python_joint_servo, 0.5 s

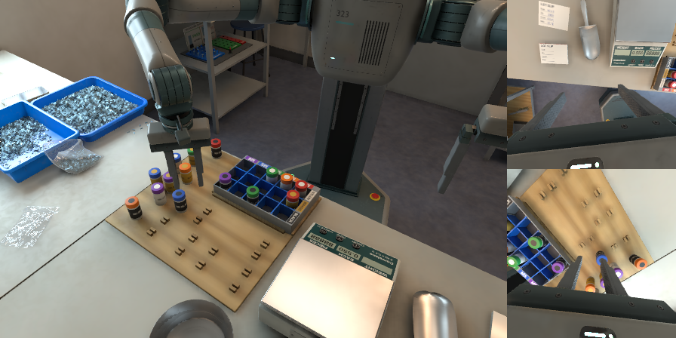R joints 102 43 -108 91 -81 80 14, 659 -292 107, -1 0 -100, 52 -86 -1, 46. L joints 106 49 -93 98 -78 97 -130, 608 309 237, 0 0 -100, 0 -100 0, 128. Torso joints 598. Base. Camera 1166 76 689, -69 -27 -67, -36 93 0
right.servo_j([1.775, 0.747, -1.889, 1.581, -1.417, 1.391, 0.252])
right.gripper.move(0.046)
left.servo_j([1.852, 0.858, -1.626, 1.715, -1.367, 1.698, -2.276])
left.gripper.move(0.128)
torso.move(0.598)
base.move(0.000, 0.000, 0.000)

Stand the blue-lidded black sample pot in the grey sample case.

right.servo_j([1.745, 0.767, -1.893, 1.519, -1.437, 1.376, 0.176])
